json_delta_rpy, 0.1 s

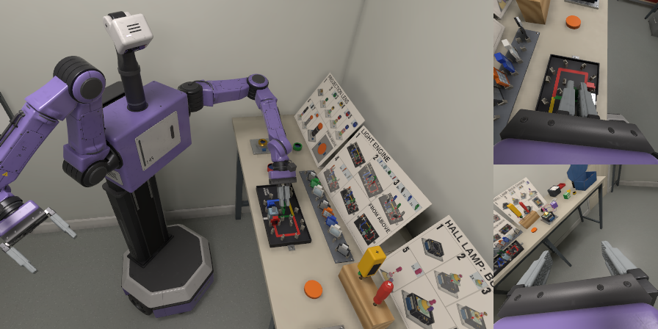R 245 -473 326, 87 2 -50, -4 -99 -11, 94. L 574 150 101, 47 -53 -71, -75 -66 -1, 11. Base. Camera 817 -581 1000, -36 63 -69, 85 53 5

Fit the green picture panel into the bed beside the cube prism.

{"left": {"grip": 0.00}}
